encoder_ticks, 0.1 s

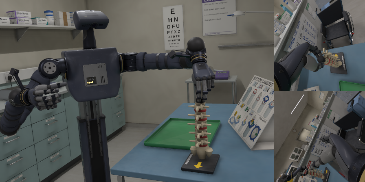R joints 15 41 2 115 -104 33 -101, 576 -237 354, 36 92 17, 93 -35 -9, 96, tips 15 -12 123, 21 106 124, 4 106 125, -13 107 122, -28 104 102. L joints 88 46 -72 77 79 -69 9, 672 268 263, -1 1 -100, -93 37 1, 23, tips 15 -28 125, 24 -66 125, 6 -65 125, -10 -40 58, -21 -40 53. Torso joints 743. Camera 1569 -343 492, -92 36 -17, 38 92 -7
2222,2512,2075,3357,859,2421,895,96,15,-12,123,21,106,124,4,106,125,-13,107,122,-28,104,102,3045,2573,1225,2926,2945,1261,2147,23,15,-28,125,24,-66,125,6,-65,125,-10,-40,58,-21,-40,53,743

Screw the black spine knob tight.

2222,2512,2075,3356,860,2420,894,96,15,-12,123,21,106,124,4,106,125,-13,107,122,-28,104,102,3025,2534,1283,2789,3116,1214,1760,8,15,-41,121,23,-60,124,6,-60,123,-10,-41,57,-21,-40,52,743
